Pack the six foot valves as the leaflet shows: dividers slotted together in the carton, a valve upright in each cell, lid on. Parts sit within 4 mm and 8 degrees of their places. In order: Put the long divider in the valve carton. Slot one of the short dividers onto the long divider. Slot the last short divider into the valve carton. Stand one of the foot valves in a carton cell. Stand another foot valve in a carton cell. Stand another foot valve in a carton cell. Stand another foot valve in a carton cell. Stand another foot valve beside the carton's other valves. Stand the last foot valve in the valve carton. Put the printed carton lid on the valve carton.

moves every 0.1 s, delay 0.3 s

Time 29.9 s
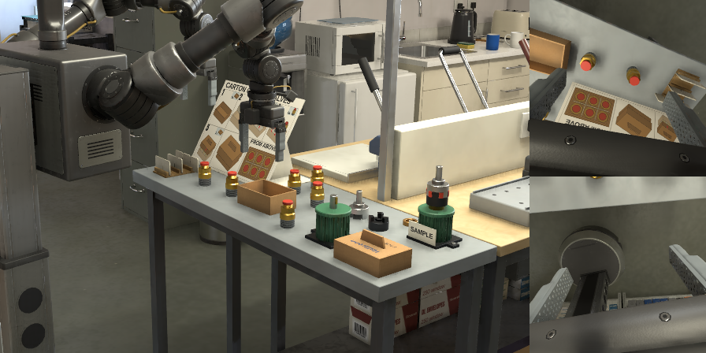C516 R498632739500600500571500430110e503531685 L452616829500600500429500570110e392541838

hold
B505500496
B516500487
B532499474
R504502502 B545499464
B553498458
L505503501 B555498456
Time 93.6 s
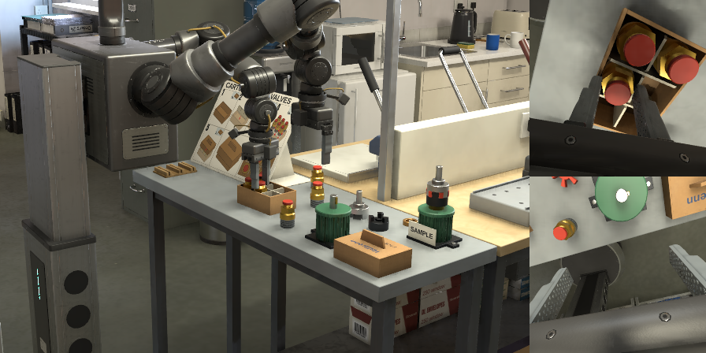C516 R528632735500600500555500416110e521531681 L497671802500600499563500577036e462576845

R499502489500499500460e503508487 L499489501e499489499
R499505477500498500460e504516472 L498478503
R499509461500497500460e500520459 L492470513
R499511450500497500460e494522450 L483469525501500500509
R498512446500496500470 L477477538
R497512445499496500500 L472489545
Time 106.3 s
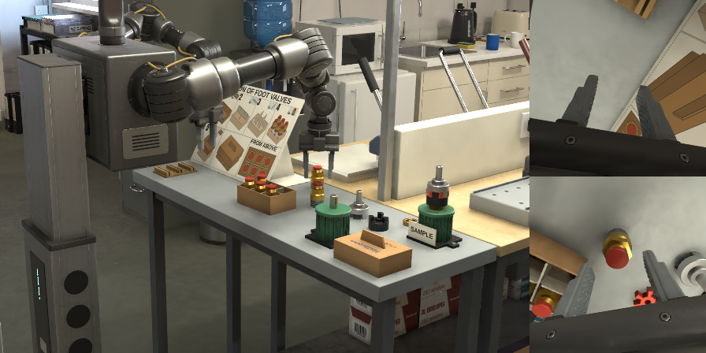C516 R538665804500600500600500492056e525569749 L455661873500600500563500577045e405566896

R499512500
R499515499
R500513499
R500508500
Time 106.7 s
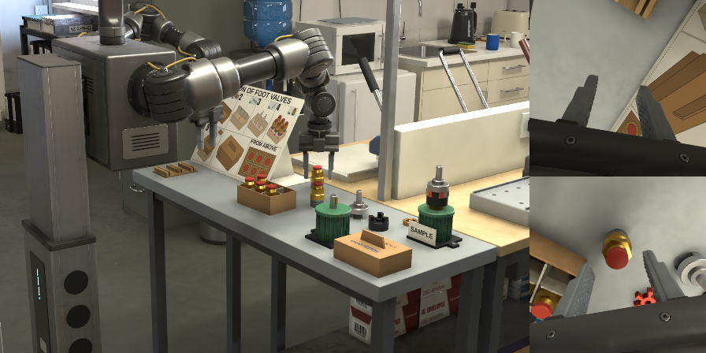C516 R538666804500600500600500491056e526569749 L455661873500600500563500577045e405566896

R500503500
hold
hold
R500500500500500500460
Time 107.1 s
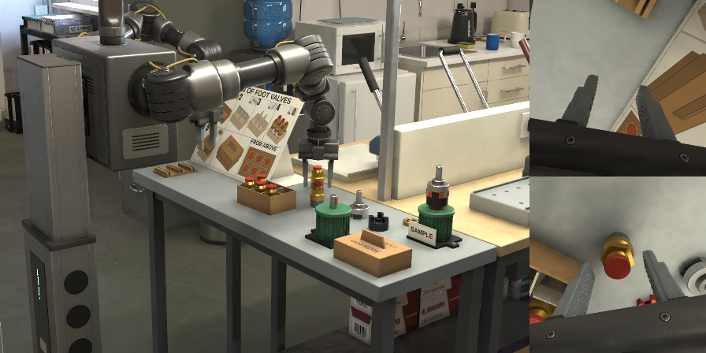C516 R538672804500600500600500491056e526573750 L455661873500600500563500577045e405566896

R500500500500500500460
R500500500500500500460
R500500500500500500461
hold
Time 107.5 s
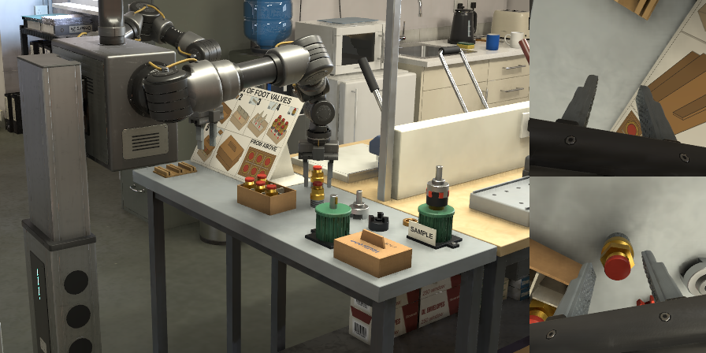C516 R538672804500600500600500491046e526573750 L455661873500600500563500577045e405566896

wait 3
R500490500
R499479500
R496464499500499500500
R490455498500498500500e496466493
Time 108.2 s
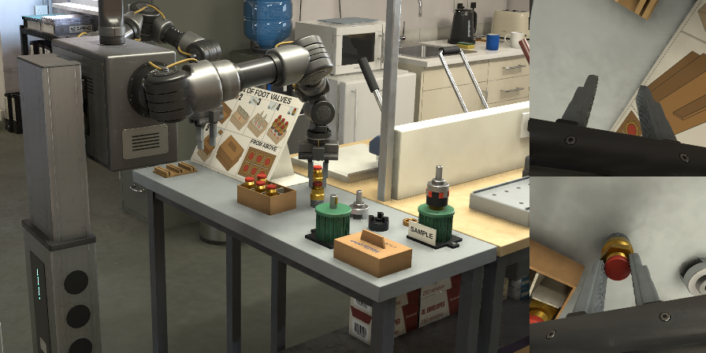C516 R538672804500600500600500491027e526573750 L455661873500600500563500577045e405566896

R478454496500496500500e495463491
R467461494500494500500e496469490
R458475493500493500500e497477491
R455487492499492501500e496485497
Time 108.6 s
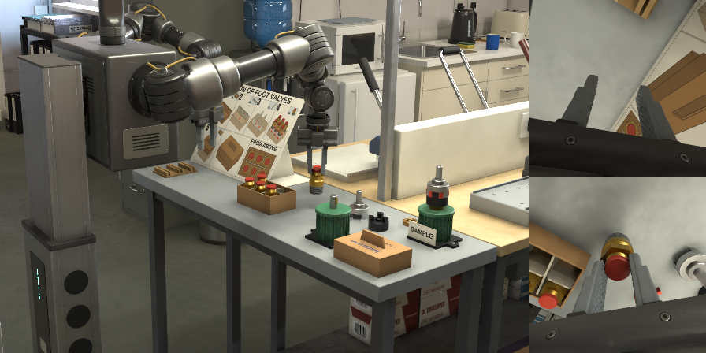C516 R536659804500600500600500493027e525564747 L455661873500600500563500577045e405566896

R463499493499493501500e498495500
R475506496500495501500e499502503
R488508498
R496505499
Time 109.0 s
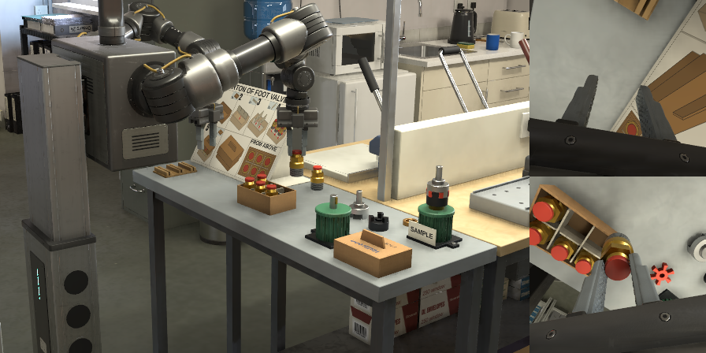C516 R520648801500600500600500502027e524554744 L455661873500600500563500577045e405566896

R500502500500500500500
hold
R499499500
hold
